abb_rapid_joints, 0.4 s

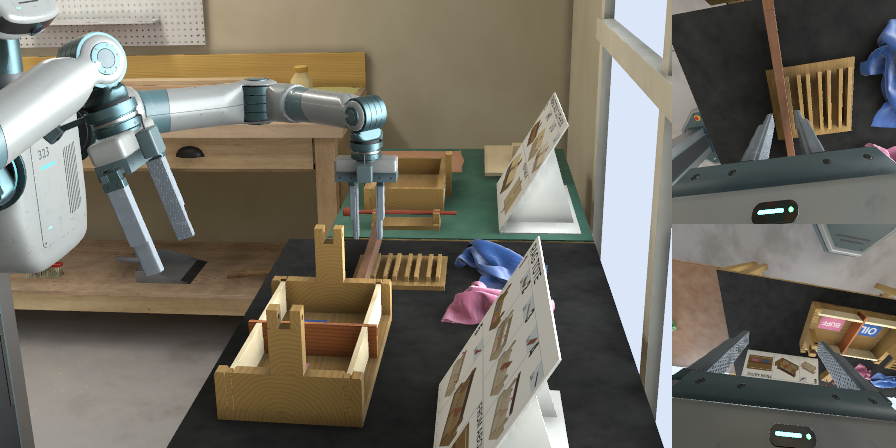R joints 115 75 -79 127 -78 103 -126, 461 -401 1145, 31 0 -95, 0 100 0, 128. L joints 85 51 -84 93 87 -92 -48, 642 349 913, 0 0 -100, 100 0 0, 38. Torso joints 668. Base. Camera 865 -1544 1559, -14 94 -31, 99 14 -3
T_ROB_R: MoveAbsJ [114.6,75.1,-78.5,127.5,-77.6,103.0,-126.0], vmax, fine, tool0;
T_ROB_R: g_MoveTo 128.0;
T_ROB_L: MoveAbsJ [85.5,50.6,-84.4,92.6,87.2,-92.2,-48.3], vmax, fine, tool0;
T_ROB_L: g_MoveTo 38.0;
Set_torso [667.6];
Set_base [0.0,0.0,0.0];

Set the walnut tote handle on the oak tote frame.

T_ROB_L: MoveAbsJ [83.2,50.3,-84.9,92.1,85.6,-90.0,-48.5], vmax, fine, tool0;
